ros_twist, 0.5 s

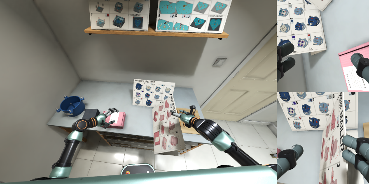R 439 -286 1121, 76 18 -63, -1 -96 -29, 55, tips 0 -37 145, 12 35 147, -12 35 147. L 469 157 1045, 51 -66 -56, -49 31 -81, 80, tips 0 49 145, 12 -48 147, -12 -48 147. Base. Head -3 48. Camera 130 -6 1691, 67 -3 -74, -5 -100 0

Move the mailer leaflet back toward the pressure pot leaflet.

right_twist: {linear: {x: -0.010, y: -0.026, z: -0.026}, angular: {x: 0.09, y: 0.01, z: -0.14}}
right_gripper: {position: 0.055}
right_thumb: {thumb_x: 0.000, thumb_y: 0.000, thumb_z: 0.000}
right_index: {index_x: 0.000, index_y: 0.000, index_z: 0.000}
right_middle: {middle_x: 0.000, middle_y: 0.000, middle_z: 0.000}
left_twist: {linear: {x: 0.000, y: 0.000, z: 0.000}, angular: {x: 0.00, y: 0.00, z: 0.00}}
left_gripper: {position: 0.081}
left_thumb: {thumb_x: 0.000, thumb_y: 0.000, thumb_z: 0.000}
left_index: {index_x: 0.000, index_y: 0.000, index_z: 0.000}
left_middle: {middle_x: 0.000, middle_y: 0.000, middle_z: 0.000}
cmd_vel: {linear: {x: 0.000, y: 0.000}, angular: {z: 0.000}}
head: {pan: 0.00, tilt: 0.00}
